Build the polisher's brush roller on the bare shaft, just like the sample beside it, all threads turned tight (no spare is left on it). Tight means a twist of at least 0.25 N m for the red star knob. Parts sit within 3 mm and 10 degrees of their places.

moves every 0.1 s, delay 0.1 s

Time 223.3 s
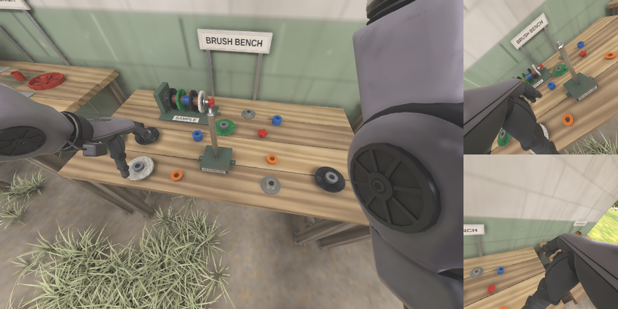C554 R545499334488597523583497556096t515488623i526605624m505606625r484606622l460602603e532519261 L436579310500600500484500401096t515512623i526395624m505394625r484394622l460398603e386501226 E509553

hold
Rm500498500
Rm500481499r501490501l500498501
Rm500456485r504458494l505476507
Rm500445462r505437467l511447495
Ri500499500m500460457r503450447l512441467
Rm500484470r501479455l507463454
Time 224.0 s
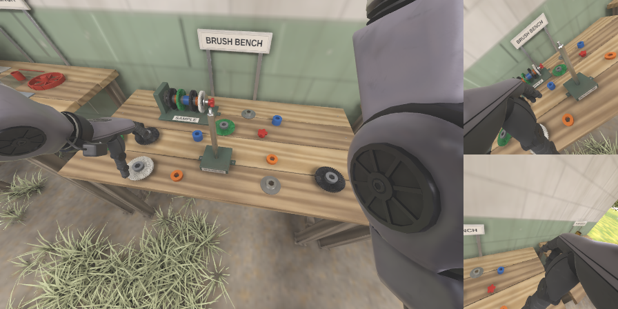C554 R545499334488597523583497556073t515488623i526605625m505547590r489542589l472547596e532519261 L436579310500600500484500401096t515512623i526395624m505394625r484394622l460398603e386501226 E509553

Rm500496488l501491467
Ri500501500m500499494r500501493l499502485
Rm500500495l500501494
R500499500 L500499500
R500495500e500495500 L500495500e500495500
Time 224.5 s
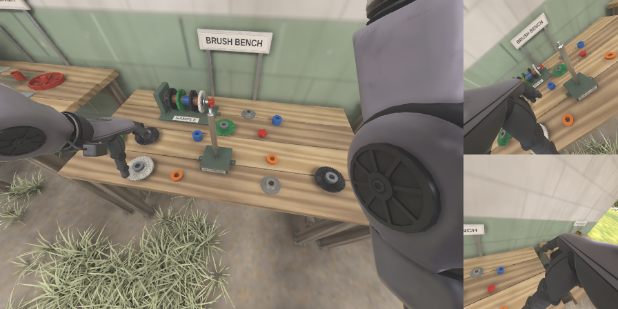C554 R545499334488597523583497556072t515488623i526605624m505544574r489540566l473538560e532518261 L436579310500600500484500401096t515512623i526395624m505394625r484394622l460398603e386501225 E509553

R500489500l500500499e500490501 L500489500e500489500
R500483500e500484501 L500484500e500483501
R500480501e500480500 L500480500e500480500
R500476500e500473496 L500476500e500478499
R500473500e500466491 L500473500e501477498
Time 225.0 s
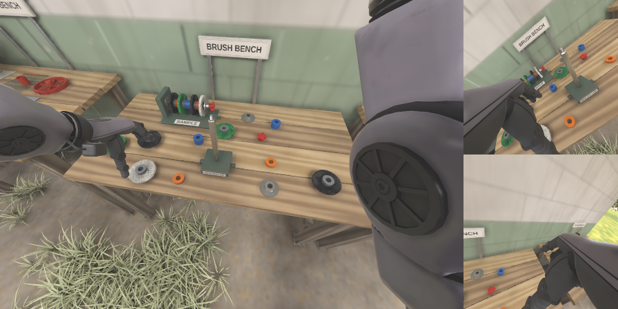C554 R545498334488597523583497556072t515488623i526605625m505544574r489540566l473538559e532517260 L436578309500600500484500401096t515512623i526395624m505394625r484394622l460398603e386501225 E509553

R500474500e500469492 L500474500e501478498
R500477500e500475497 L500477500e500479499
R500481500e500483503 L500481501e500480501
R500480500e500481501 L500480501e500480501
R500480501e500481501 L500480500e500480500
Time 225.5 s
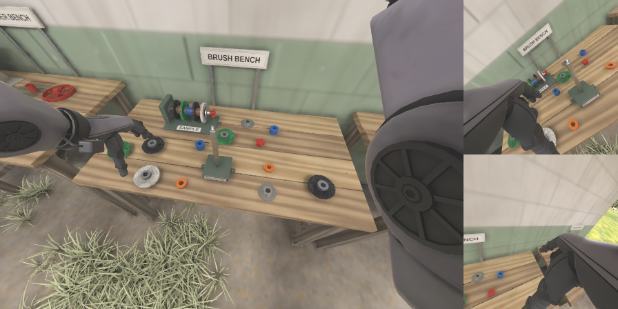C554 R545497334488597523583497556072t515488623i526605625m505544574r489540566l473538559e532515259 L436577310500600500484500401096t515512623i526395624m505394625r484394622l460398603e386501225 E509553

R500478500e500478500 L500479500e500479500
R500478500e500477499 L500478500e500478500
R500479500e500480501 L500479500e500478500
R500480500e500480501 L500479500e500479500
R500479500e500478499 L500479500e500479500
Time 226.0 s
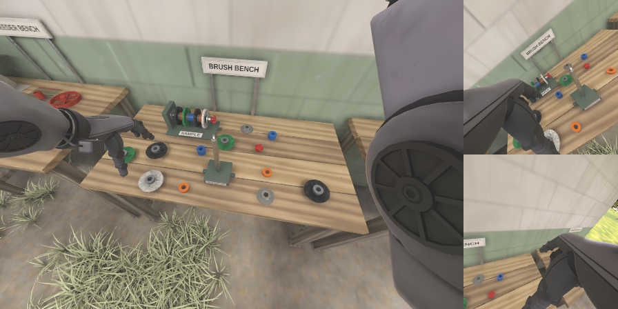C554 R545497334488597523583497556072t515488623i526605625m505544574r489540566l473538559e532515259 L436577310500600500484500401096t515512623i526395624m505394625r484394622l460398603e386501225 E509553

R500479500e500480501 L500480500e500480500
R500479500e500479500 L500479500e500479500
R500479500e500479500 L500479500e500479500
R500478500e500479500 L500479500e500479500
R500480501e500480501 L500480500e500479500
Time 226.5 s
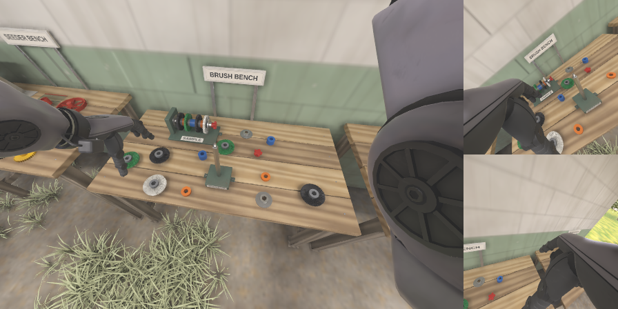C554 R545497334488597523583497556072t515488623i526605625m505544574r489540566l473538559e532515258 L436577310500600500484500401096t515512623i526395624m505394625r484394622l460398603e386501225 E509553

R500479500e500480501 L500479500e500479500
R500480500e500481502 L500480500e500479500
R500483500e500486506 L500483500e500480501
R500486500e500493510 L500486500e499481503
R500492501e500497508 L500492500e499488502
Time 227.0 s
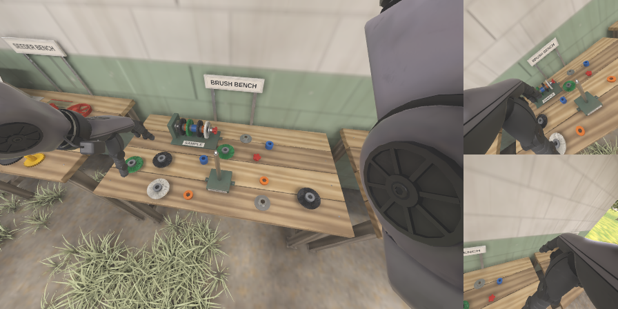C554 R545498334488597523583497556072t515488623i526605625m505544574r489540566l473538559e532518261 L436578310500600500484500401096t515512623i526395624m505394625r484394622l460398603e386501225 E509553

R500497500
hold
hold
hold
hold
B499501502
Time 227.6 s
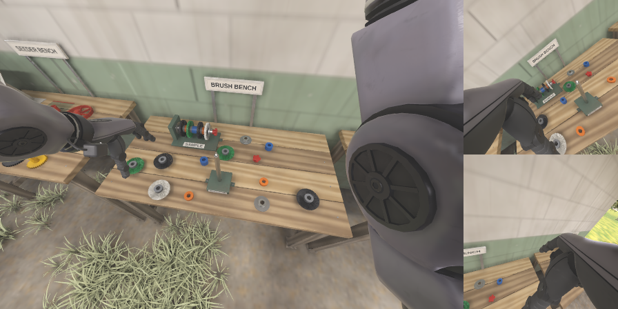C554 R545499334488597523583497556072t515488623i526605625m505544574r489540566l473538559e532519262 L436579310500600500484500401096t515512623i526395624m505394625r484394622l460398603e386501226 E509553

B495509511
B487521525
B479533541
B472542554
B468548562
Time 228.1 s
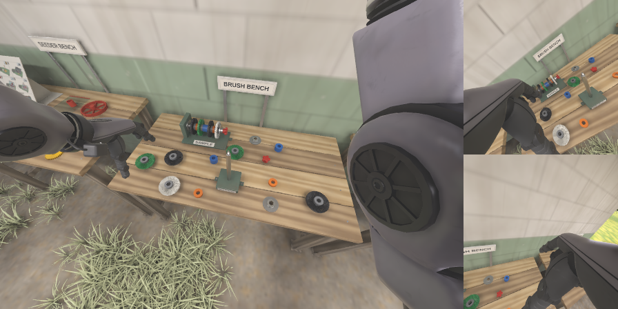C554 R545499334488597523583497556072t515488623i526605625m505544574r489540566l473538559e527519261 L436579310500600500484500401096t515512623i526395624m505394625r484394622l460398603e382501222 E509553

B466551565
B467549562
B471544555
B477536545
B485524531
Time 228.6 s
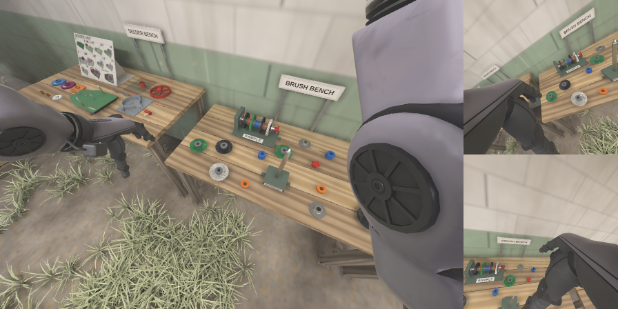C554 R545499334488597523583497556072t515488623i526605625m505544574r489540566l473538559e529519261 L435579310500600500484500401096t515512623i526395624m505394625r484394622l460398603e383501224 E509553

B492511516
hold
hold
hold
hold
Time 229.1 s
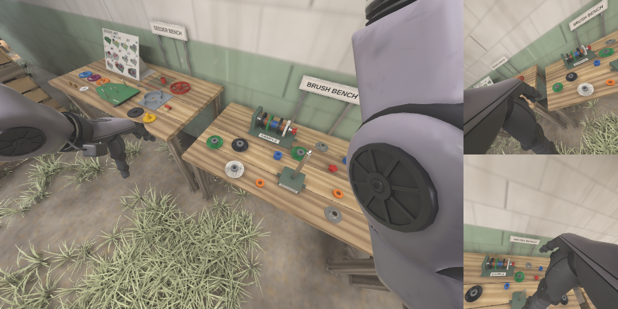C554 R545499334488597523583497556072t515488623i526605625m505544574r489540566l473538559e532519261 L436579310500600500484500401096t515512623i526395624m505394625r484394622l460398603e386501226 E509553

hold
hold
E495500
E474501
E442502
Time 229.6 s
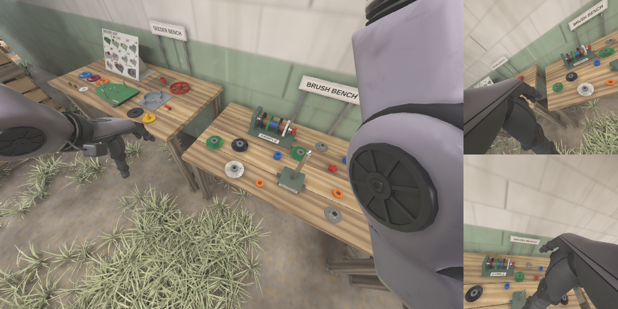C554 R544499335488597523582497557072t515488623i526605625m505544574r489540566l473538559e531519262 L435579309500600500485500401096t515512623i526395624m505394625r484394622l460398603e386501224 E509553

E410504
E390505
E388505
E408504
E441502
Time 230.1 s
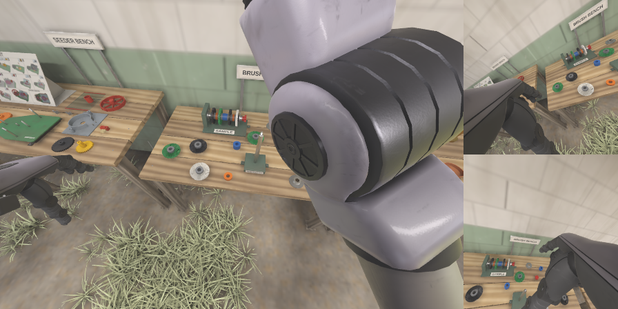C555 R491498345479597515547497588072t515488623i526605625m505544574r489540566l473538559e513518275 L406578272500600500533500405096t515512623i526395624m505394625r484394622l460398603e401501174 E481555

hold
hold
hold
hold
hold
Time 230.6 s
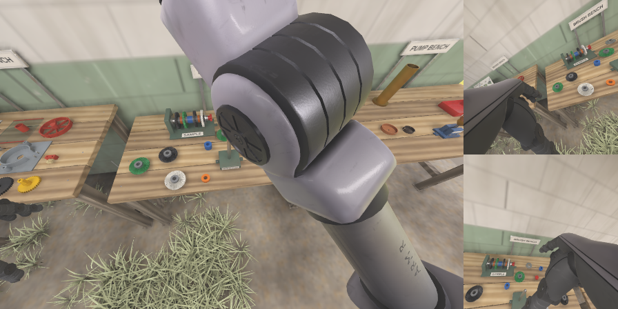C555 R474498343477597511533497594072t515488623i526605625m505544574r489540566l473538559e507518277 L401578258500600500546500411096t515512623i526395624m505394625r484394622l460398603e411501161 E473555

hold
R498508511500499502500t500502501i500498501
R496516524500499504500t500505501i499495501
R496525534501499506500t500508501i499492501
R496530538501498507500t500510501i499491500
R497537539501498508500t500511501i499490500
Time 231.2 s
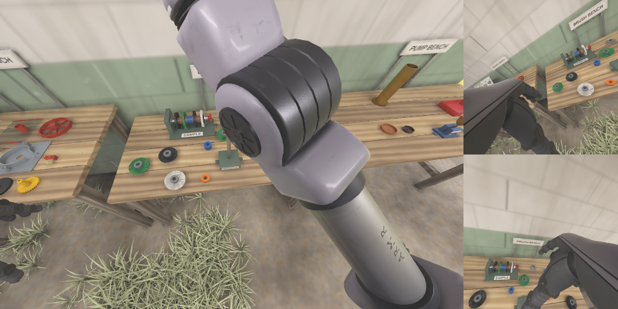C555 R472508356469594511531499595060t515495624i525596626m505544574r489540566l473538559e507527285 L401578258500600500546500411096t515512623i526395624m505394625r484394622l460398603e411501161 E473555

R500539536501499508500i499490500
R502545532501500508500i499490500
R505547526501500507500t500502498i500496500
R508550521501500507500t500506499i500496500
R511550517501501507500t500501500i500499500
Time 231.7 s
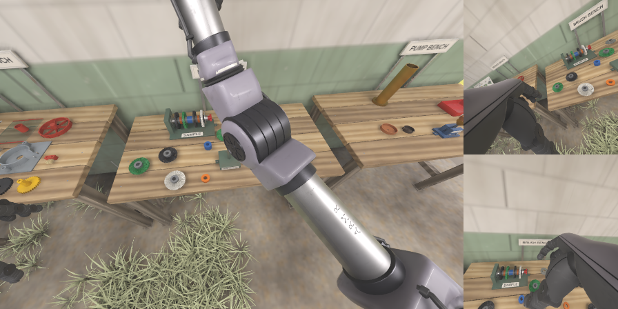C555 R473531371456589512530502595043t515506624i524584626m505544574r489540566l473538559e507553297 L401578258500600500546500411096t515512623i526395624m505394625r484394622l460398603e411501161 E473555

R514552514500501507500t500510500i499486499m500500499r500500498l500500499
R515552510500501506500t499500500i500499500m500500501r500500499l500499500
R517552506501501506500t500502500i500501500m500500501l500500501
R517551502501501507500t500501500r500500501l500500501
R519551498500501507500t500502500
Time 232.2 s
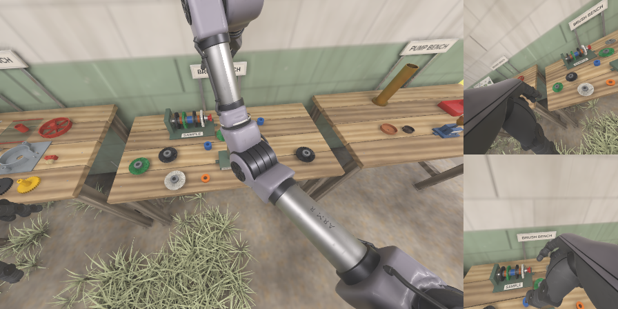C555 R481559376445583515532504595037t515510625i524581626m505544575r489540565l473537560e511585300 L401578258500600500546500411096t515512623i526395624m505394625r484394622l460398603e411501161 E473555

R521550494500501506500i500501500
R521550490501501506500
R520550488501500506500
R520549485500500506500
R521548483500500506500
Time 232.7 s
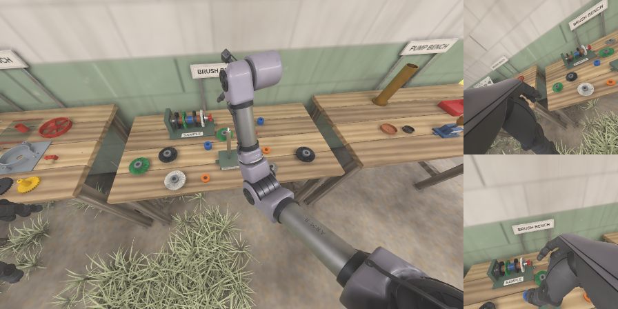C555 R492585371437575517532506594036t515511625i524581626m505544575r489540566l473537560e522614293 L401578258500600500546500411096t515512623i526395624m505394625r484394622l460398603e411501161 E473555

R520547482500500505500
R518545482500500505500
R515537485500500504500
R511526489500500503500
R505513494
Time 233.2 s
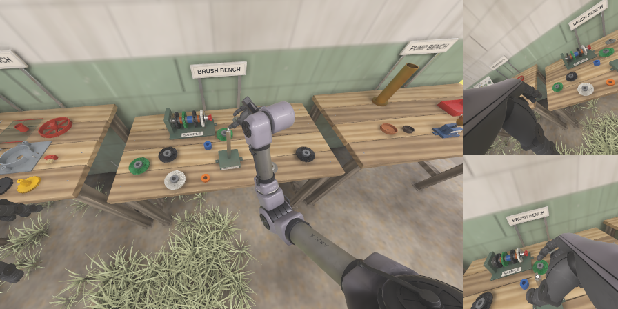C555 R500605362431570517532508594036t515511625i524581626m505544575r489540566l473537560e536634281 L401578258500600500546500411096t515512623i526395624m505394625r484394622l460398603e411501161 E473555

hold
R500501500
hold
hold
B496508500
B491522500
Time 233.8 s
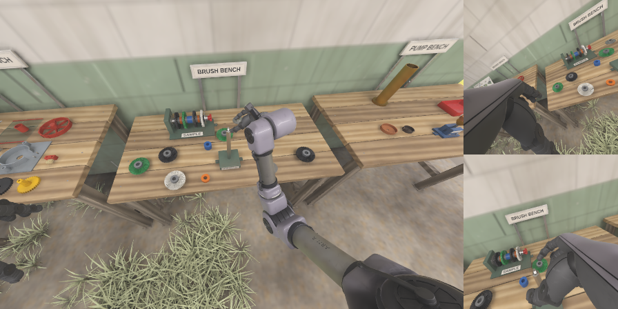C555 R501606362430570517532509594036t515511625i524581626m505544575r489540566l473537560e536635279 L401578258500600500546500411096t515512623i526395624m505394625r484394622l460398603e410501160 E473555

B487532499
B487531499
B491520500
hold
hold
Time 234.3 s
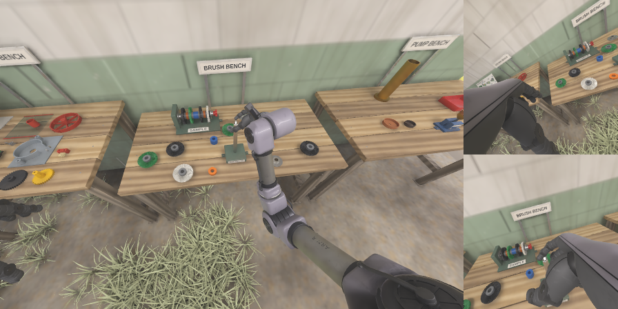C555 R500607362430570517532509594036t515511625i524581626m505544575r489540566l473537560e537635280 L401578258500600500546500411096t515512623i526395624m505394625r484394622l460398603e411501161 E473555

hold
hold
hold
hold
R502501500
